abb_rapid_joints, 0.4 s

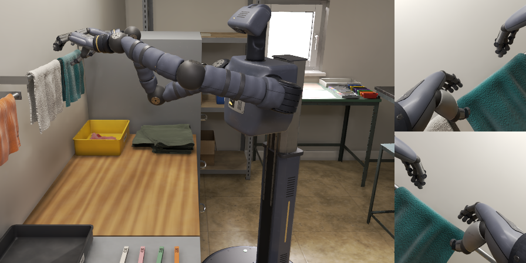R joints 60 35 -3 105 20 -78 15, 647 -391 522, 73 -14 -67, 65 -12 75, 54, tips 15 12 124, 21 81 125, 4 81 126, -12 82 122, -28 84 109. L joints 104 -8 -81 50 43 -32 51, 718 -226 522, 61 -43 -67, -55 38 -74, 53, tips 15 -13 124, 21 -81 126, 4 -82 125, -12 -82 122, -28 -84 110. Torso joints 712. Base. Camera 853 1276 731, -38 -86 -33, -92 40 1
T_ROB_R: MoveAbsJ [59.5,34.9,-3.0,105.0,19.6,-77.7,14.6], vmax, fine, tool0;
T_ROB_R: g_MoveTo 54.0;
T_ROB_R: Set_thumb [15.2,12.3,124.2];
T_ROB_R: Set_index [21.3,81.2,125.3];
T_ROB_R: Set_middle [3.8,81.4,125.5];
T_ROB_R: Set_ring [-12.4,81.7,121.6];
T_ROB_R: Set_little [-27.7,83.7,109.0];
T_ROB_L: MoveAbsJ [104.4,-8.1,-80.8,49.9,43.1,-31.5,51.3], vmax, fine, tool0;
T_ROB_L: g_MoveTo 53.4;
T_ROB_L: Set_thumb [14.8,-13.1,124.4];
T_ROB_L: Set_index [21.2,-81.4,125.6];
T_ROB_L: Set_middle [4.0,-81.5,125.3];
T_ROB_L: Set_ring [-12.4,-81.6,121.9];
T_ROB_L: Set_little [-27.8,-83.7,109.5];
Set_torso [711.6];
Set_base [0.0,0.0,0.0];

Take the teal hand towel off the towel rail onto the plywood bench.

T_ROB_R: MoveAbsJ [56.9,34.4,-2.2,105.3,18.3,-73.2,14.9], vmax, fine, tool0;
T_ROB_R: g_MoveTo 46.2;
T_ROB_R: Set_thumb [15.2,17.3,124.2];
T_ROB_R: Set_index [20.7,77.1,125.3];
T_ROB_R: Set_middle [3.8,77.4,125.5];
T_ROB_R: Set_ring [-12.3,78.6,121.6];
T_ROB_R: Set_little [-27.7,79.6,109.0];
T_ROB_L: MoveAbsJ [103.6,-8.4,-83.2,49.6,36.2,-28.4,58.8], vmax, fine, tool0;
T_ROB_L: g_MoveTo 47.1;
T_ROB_L: Set_thumb [14.8,-16.0,124.4];
T_ROB_L: Set_index [21.2,-77.9,125.6];
T_ROB_L: Set_middle [4.1,-77.3,125.4];
T_ROB_L: Set_ring [-12.4,-78.6,121.9];
T_ROB_L: Set_little [-27.7,-80.2,109.5];
Set_torso [710.5];
